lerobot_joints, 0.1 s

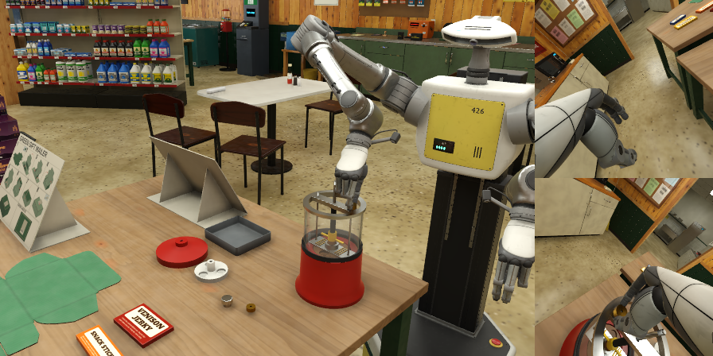R joints 118 56 -114 110 -105 46 -103, 597 -108 292, 0 -1 -100, 98 18 0, 10, tips 16 32 134, 17 68 135, 7 49 68, -11 46 60. L joints 42 63 -47 130 37 -89 77, 600 273 204, 0 0 -100, -98 -17 0, 56, tips 13 -15 134, 26 -87 135, 7 -87 135, -11 -43 72. Torso joints 681. Base. Camera 1569 411 794, -72 -59 -37, -64 77 0
{"right_j1.pos": 118.4, "right_j2.pos": 56.1, "right_j3.pos": -114.4, "right_j4.pos": 110.1, "right_j5.pos": -104.9, "right_j6.pos": 45.5, "right_j7.pos": -103.0, "right_grip.pos": 10, "right_thumb_x.pos": 15.5, "right_thumb_y.pos": 32.0, "right_thumb_z.pos": 134.1, "right_index_x.pos": 17.1, "right_index_y.pos": 67.6, "right_index_z.pos": 134.6, "right_middle_x.pos": 6.9, "right_middle_y.pos": 48.6, "right_middle_z.pos": 67.7, "right_ring_x.pos": -11.0, "right_ring_y.pos": 46.4, "right_ring_z.pos": 60.3, "left_j1.pos": 41.9, "left_j2.pos": 62.6, "left_j3.pos": -47.0, "left_j4.pos": 129.7, "left_j5.pos": 37.3, "left_j6.pos": -88.8, "left_j7.pos": 76.9, "left_grip.pos": 54, "left_thumb_x.pos": 12.7, "left_thumb_y.pos": -14.8, "left_thumb_z.pos": 133.9, "left_index_x.pos": 25.5, "left_index_y.pos": -86.6, "left_index_z.pos": 135.5, "left_middle_x.pos": 7.3, "left_middle_y.pos": -87.0, "left_middle_z.pos": 135.3, "left_ring_x.pos": -10.6, "left_ring_y.pos": -43.5, "left_ring_z.pos": 71.9, "t1.pos": 681.4, "forward.pos": 0.0, "left.pos": 0.0, "turn_left.pos": 0.0}

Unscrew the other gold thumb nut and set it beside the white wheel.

{"right_j1.pos": 118.5, "right_j2.pos": 56.0, "right_j3.pos": -114.4, "right_j4.pos": 110.0, "right_j5.pos": -104.7, "right_j6.pos": 45.9, "right_j7.pos": -102.5, "right_grip.pos": 0, "right_thumb_x.pos": 16.0, "right_thumb_y.pos": 40.0, "right_thumb_z.pos": 132.0, "right_index_x.pos": 18.1, "right_index_y.pos": 60.1, "right_index_z.pos": 132.6, "right_middle_x.pos": 6.9, "right_middle_y.pos": 48.1, "right_middle_z.pos": 68.1, "right_ring_x.pos": -11.0, "right_ring_y.pos": 45.8, "right_ring_z.pos": 60.5, "left_j1.pos": 41.9, "left_j2.pos": 62.6, "left_j3.pos": -47.0, "left_j4.pos": 129.7, "left_j5.pos": 37.3, "left_j6.pos": -88.8, "left_j7.pos": 76.9, "left_grip.pos": 54, "left_thumb_x.pos": 12.8, "left_thumb_y.pos": -14.6, "left_thumb_z.pos": 133.9, "left_index_x.pos": 25.5, "left_index_y.pos": -86.4, "left_index_z.pos": 135.5, "left_middle_x.pos": 7.3, "left_middle_y.pos": -87.1, "left_middle_z.pos": 135.4, "left_ring_x.pos": -10.6, "left_ring_y.pos": -44.2, "left_ring_z.pos": 71.5, "t1.pos": 681.6, "forward.pos": 0.0, "left.pos": 0.0, "turn_left.pos": 0.0}
